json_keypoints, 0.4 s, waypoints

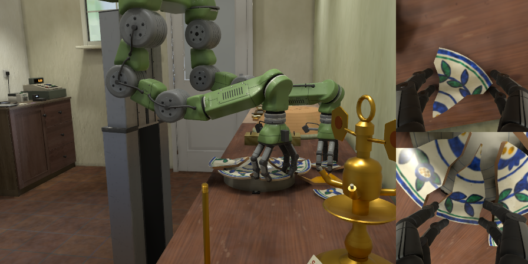R 465 -132 63, 0 0 -100, 59 81 1, 79, tips 19 -50 147, 18 45 146, -18 40 147, -18 -35 146. L 560 203 14, 0 0 -100, 1 100 0, 108, tips 18 61 147, 18 -63 147, -18 -62 146, -18 64 147. Base. Camera 750 -1138 392, -46 87 -19, 89 46 -3
{"right": {"points": [464.0, -132.2, 182.9, 435.4, -171.8, 62.7, 493.7, -91.7, 63.2], "thumb": [18.7, -49.6, 146.5], "index": [18.4, 45.5, 146.4], "middle": [-18.4, 39.8, 146.5], "ring": [-18.4, -34.6, 146.3]}, "left": {"points": [560.2, 203.5, 133.5, 560.8, 267.3, 13.5, 559.7, 139.6, 13.6], "thumb": [18.5, 61.0, 146.7], "index": [18.4, -62.7, 146.5], "middle": [-18.4, -62.2, 146.5], "ring": [-18.4, 63.7, 146.7]}, "base": [0.0, 0.0, 0.000]}

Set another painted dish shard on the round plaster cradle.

{"right": {"points": [464.3, -131.9, 183.0, 432.8, -175.4, 62.8, 496.8, -87.6, 63.3], "thumb": [18.9, -55.6, 146.4], "index": [18.4, 51.3, 146.3], "middle": [-18.4, 46.3, 146.6], "ring": [-18.4, -41.7, 146.4]}, "left": {"points": [560.0, 203.8, 130.9, 559.9, 255.4, 10.8, 559.1, 151.7, 11.0], "thumb": [18.5, 56.7, 146.6], "index": [18.4, -53.4, 146.3], "middle": [-18.4, -52.6, 146.2], "ring": [-18.4, 56.0, 146.3]}}
